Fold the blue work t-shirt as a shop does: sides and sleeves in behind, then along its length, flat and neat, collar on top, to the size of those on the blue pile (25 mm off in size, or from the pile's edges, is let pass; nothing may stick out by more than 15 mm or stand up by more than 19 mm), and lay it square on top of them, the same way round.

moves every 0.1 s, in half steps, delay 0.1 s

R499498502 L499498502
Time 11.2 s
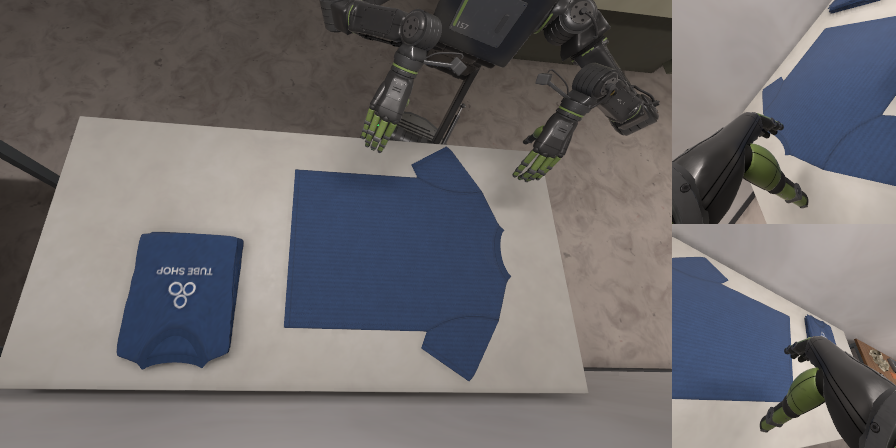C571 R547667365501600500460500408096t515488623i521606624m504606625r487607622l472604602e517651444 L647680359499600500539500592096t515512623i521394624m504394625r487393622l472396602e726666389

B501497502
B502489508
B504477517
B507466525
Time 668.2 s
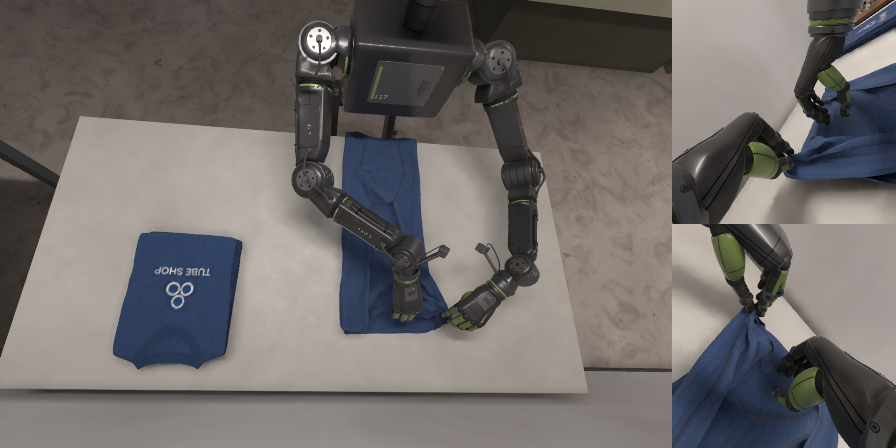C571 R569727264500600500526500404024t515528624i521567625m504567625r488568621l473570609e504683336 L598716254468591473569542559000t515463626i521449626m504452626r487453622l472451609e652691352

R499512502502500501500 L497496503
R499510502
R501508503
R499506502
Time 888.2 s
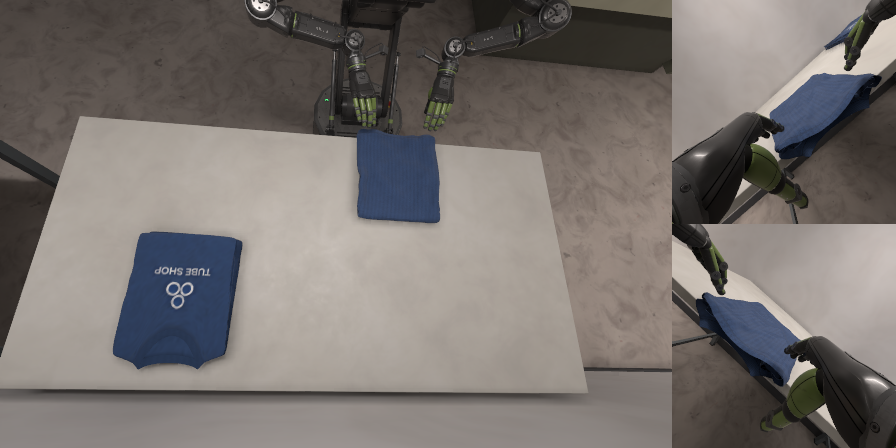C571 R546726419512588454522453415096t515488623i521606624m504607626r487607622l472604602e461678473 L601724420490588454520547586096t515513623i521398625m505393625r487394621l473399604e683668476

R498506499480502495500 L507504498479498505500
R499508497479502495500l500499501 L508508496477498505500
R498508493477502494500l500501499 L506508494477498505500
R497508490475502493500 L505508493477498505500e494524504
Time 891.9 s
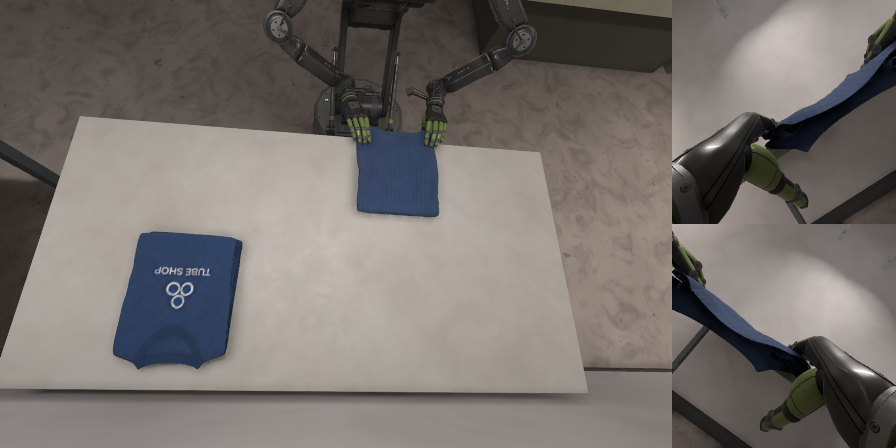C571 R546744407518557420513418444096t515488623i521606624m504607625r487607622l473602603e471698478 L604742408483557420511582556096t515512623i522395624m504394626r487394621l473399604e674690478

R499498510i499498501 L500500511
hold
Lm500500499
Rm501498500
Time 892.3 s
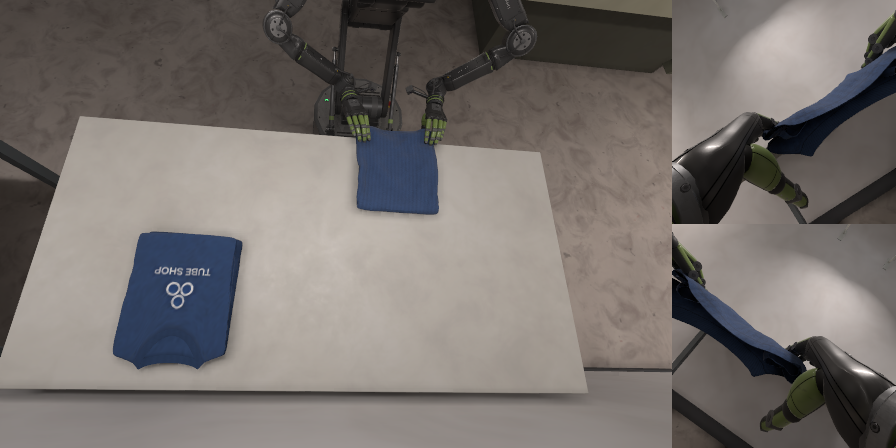C571 R546744409518557420513418444096t515488623i520605624m504606625r487607622l472602603e471698478 L604742409483557420511582556096t515512623i521394624m504394625r487394621l473399604e674690478

R499500502
Ri500499500
Li500501500
Ri501499500
Rm500499501 Li501501500
Ri500501500
Ri500501500 L499500502
Li500499499
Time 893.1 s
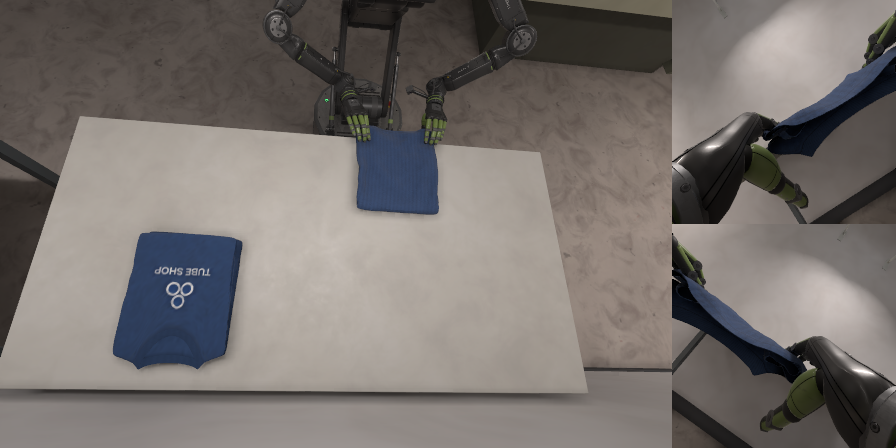C571 R546744409518557420513418444096t515488623i521605624m504606626r487607622l472603603e471698478 L604742409483557420511582556096t515512623i521395624m504393625r487394621l473398604e674690478

hold
Ri500499500 Li500498499
hold
Rm499499500 Li500497498
hold
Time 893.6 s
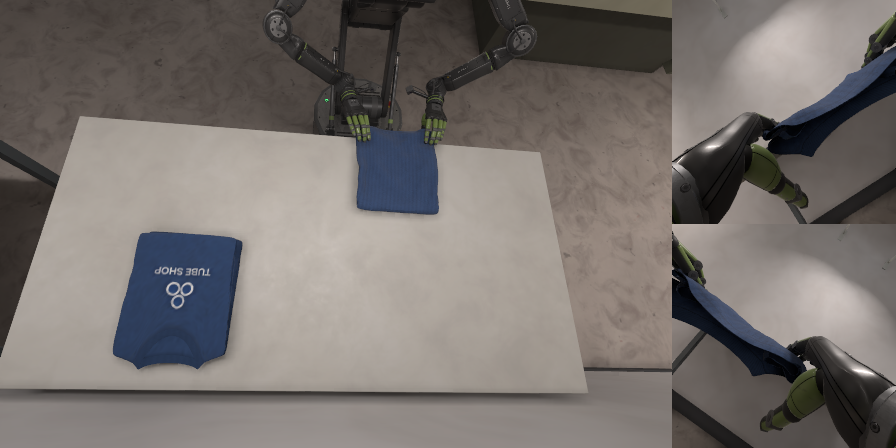C571 R546744409518557420513418444096t515488623i521607624m504607625r487607622l472603603e471698478 L604742409483557420511582556096t515512623i521393624m504393625r487394621l473398604e674690478

hold
Li501497498
Ri500498501m500498500 Lm500500501
Li501497498
L499498502i500497498
hold
Li500497498m500501500
hold
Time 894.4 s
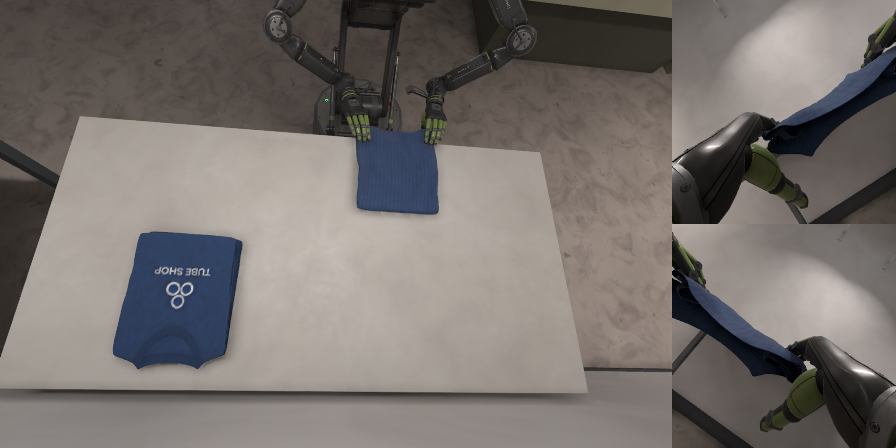C571 R546744409518557420513418444096t515488623i521606624m504606625r487607622l472603603e471698478 L604742409483557420511582556096t515512623i521392623m504393625r487394621l472398604e674690479

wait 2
Rm501498500 Li501496498m501501500
Ri500498500
hold
R499498502
R499492502i500497500 L499490502m500501500
R501484503498500499500i500496501 L499484502498500499500
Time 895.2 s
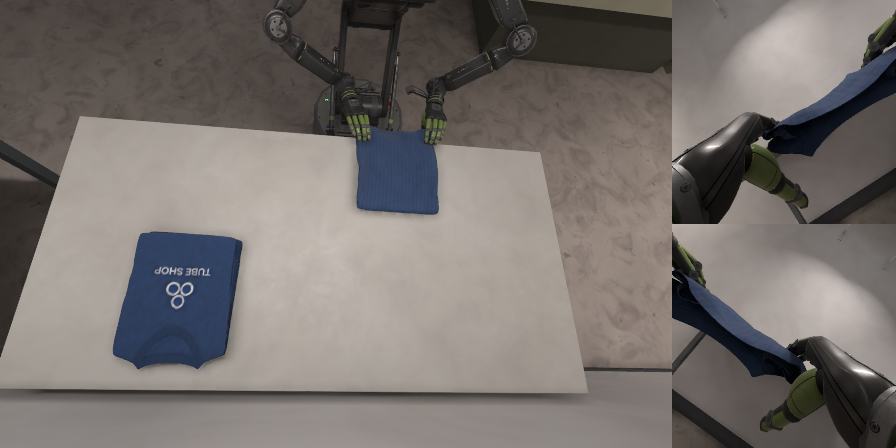C571 R546743409518557420513418444096t515488623i521605624m504606625r487607622l472603603e470698478 L604742410483557420511582556096t515512623i521392623m505394625r487394621l472398604e674690479

R501478503i500495502m500499500 L500480500e504488495
R500478500m499501500 L499478502i500501500
R500478500498500499500i500502500 L499478502498500499500m499500500
R500482500i500504499 L500482500i500501500
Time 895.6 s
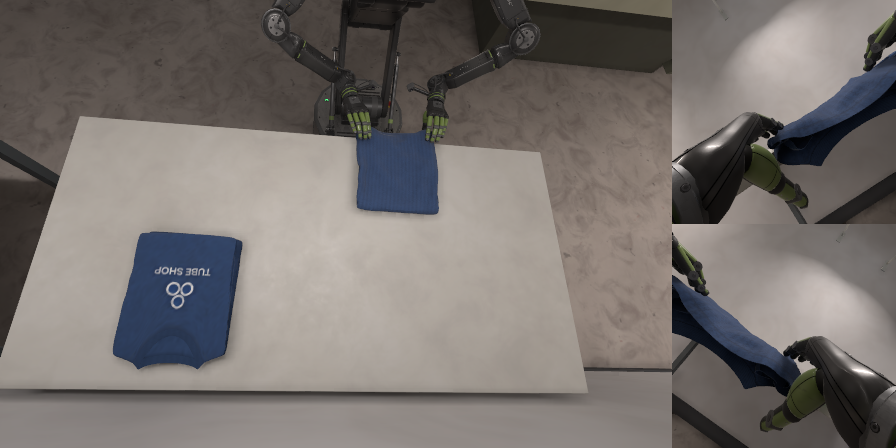C571 R546739409518557420513418445096t515488623i521601625m504606625r487607622l472603603e469697478 L604738410484557419511582555096t515512623i521396625m504394625r487394621l472398604e676688478

R503486499496500499500 L496486499495500502500
R505490498492500497500i500502499 L494492498493500502500i500497499
R511494493490500499500 L490496492491500501500m500499500
R515496488490500499500i500501500 L488496487491500501500
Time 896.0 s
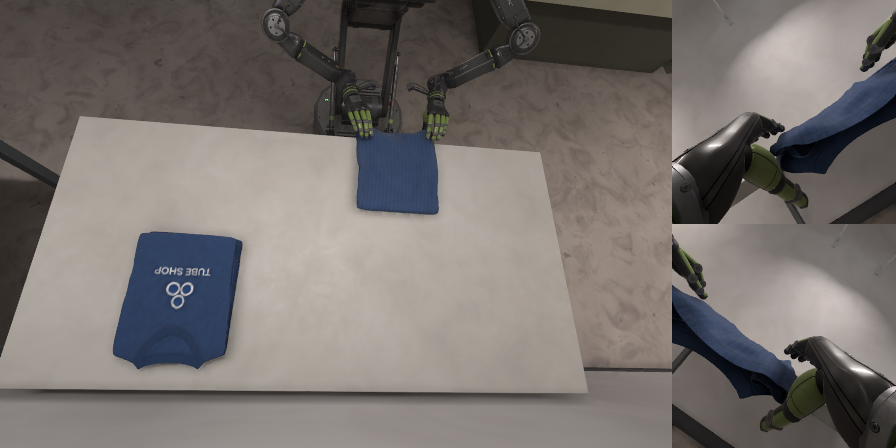C571 R548737407519552416512414450096t515488623i521605624m504606625r487607622l472603603e471697478 L602736408483552416510586551096t515512623i521397625m504394625r487394621l472398603e674689478

R512498485492500497500 L488496485493500502500
R509496486494500498500 L490496486493500502500
R507494487496500499500e513498488 L494494487
R502494488 L498494489497500501500
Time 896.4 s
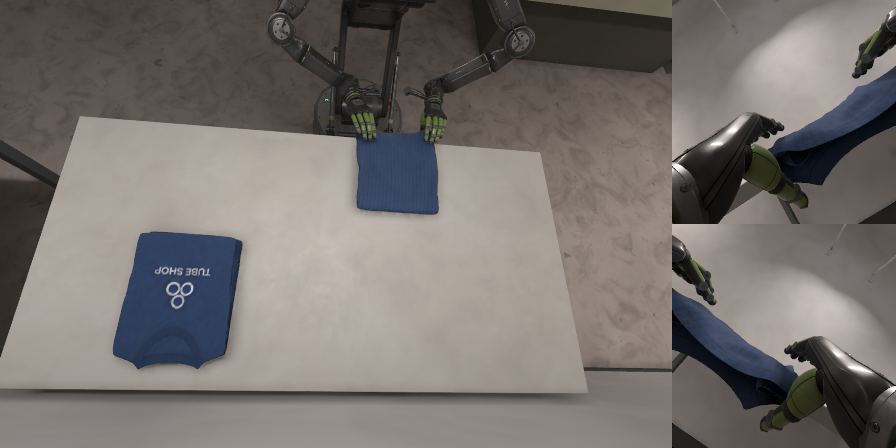C571 R549737404519548415511412453096t515488623i521606624m504606625r487607622l472603603e474698476 L601735405483548414510587547096t515512623i521396625m504393625r487394621l472398603e672690476

R500494487498500499500 L500494487497500501500
R500496489 L500494489
R499494491 L501494490498500499500
R496494492498500499500 L503496492
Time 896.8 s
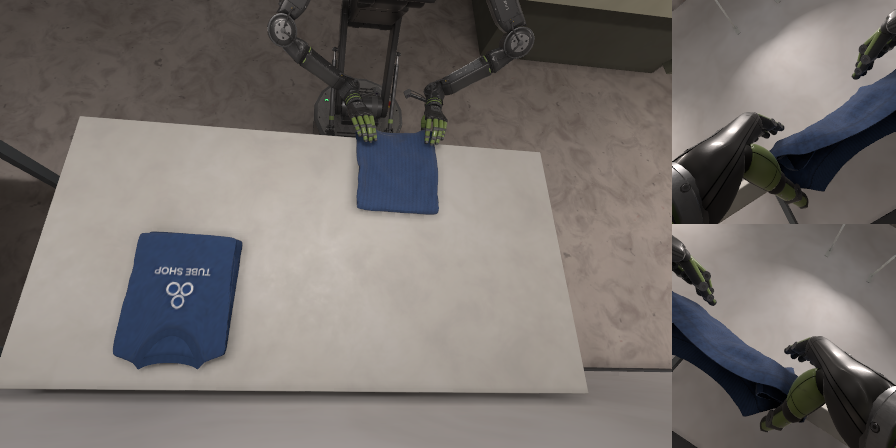C571 R549736401520548414510412454096t515488623i521606624m504606625r487607622l472603603e475698475 L601734402482547414509588546096t515512623i521396625m504393625r487394621l472398603e671690475

L501496496
hold
hold
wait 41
R499494502t500506502i500497501m500496500r500496500l500497502 L499494504t500497501i500503501m500504500r500504500l500504502
